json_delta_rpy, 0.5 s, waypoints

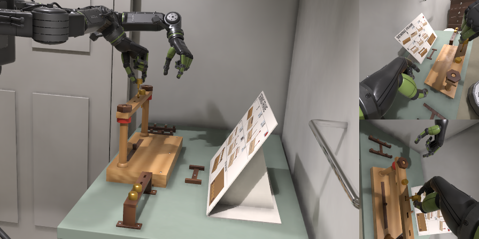R 519 152 275, 27 -26 -93, 68 73 0, 6, tips 15 34 124, 15 66 125, 7 45 63, -10 43 56, -22 42 51. L 601 362 269, -21 -26 -94, -78 63 0, 37, tips 15 -11 124, 15 -82 125, 6 -44 74, -10 -40 66, -21 -39 59. Base. Camera 867 -1336 547, -13 96 -25, 99 15 7

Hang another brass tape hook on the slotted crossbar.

{"right": {"position": {"x": -0.2, "y": -0.4, "z": -12.6}, "grip": 0.00, "thumb": {"thumb_x": 1.6, "thumb_y": 17.8, "thumb_z": -6.1}, "index": {"index_x": 2.7, "index_y": -16.6, "index_z": -5.5}, "middle": {"middle_x": 0.0, "middle_y": -0.8, "middle_z": 0.6}, "ring": {"ring_x": 0.1, "ring_y": -0.5, "ring_z": -0.1}, "little": {"little_x": 0.7, "little_y": -0.8, "little_z": -0.2}}, "left": {"position": {"x": 0.0, "y": -0.4, "z": 0.2}, "thumb": {"thumb_x": 0.1, "thumb_y": -0.2, "thumb_z": 0.0}, "index": {"index_x": 0.0, "index_y": 0.2, "index_z": 0.0}, "middle": {"middle_x": -0.7, "middle_y": -0.1, "middle_z": -0.3}, "ring": {"ring_x": 0.0, "ring_y": 0.1, "ring_z": -0.1}, "little": {"little_x": 0.3, "little_y": 0.0, "little_z": 0.1}}, "base": {"forward": -0.1, "left": 0.0, "turn_left": 0.0}}
